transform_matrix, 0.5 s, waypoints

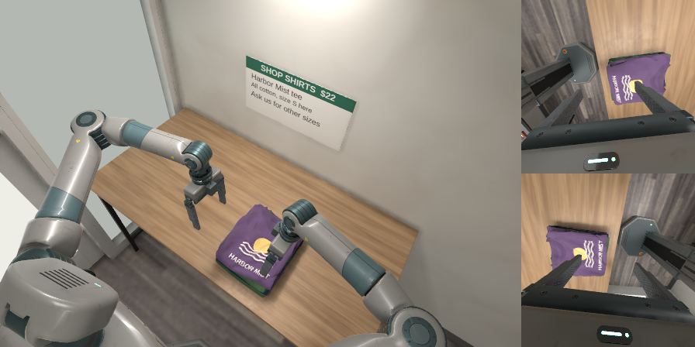R 516 -143 399, -7 14 -99, -100 0 8, 125. L 516 130 399, -7 -13 -99, 100 0 -7, 125. Base. Camera 136 -304 1319, 53 33 -78, 57 -82 4
right matrix: -0.016 -0.997 -0.075 0.516 -0.990 0.005 0.144 -0.143 -0.143 0.076 -0.987 0.399; gripper: 0.125
left matrix: -0.005 0.997 -0.072 0.516 0.991 -0.005 -0.135 0.130 -0.135 -0.072 -0.988 0.399; gripper: 0.125
base: 0.000 0.000 0.000

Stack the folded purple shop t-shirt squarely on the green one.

right matrix: -0.014 -0.997 -0.070 0.509 -0.990 0.004 0.144 -0.143 -0.144 0.072 -0.987 0.402
left matrix: -0.004 0.998 -0.068 0.510 0.991 -0.005 -0.135 0.130 -0.135 -0.068 -0.989 0.402
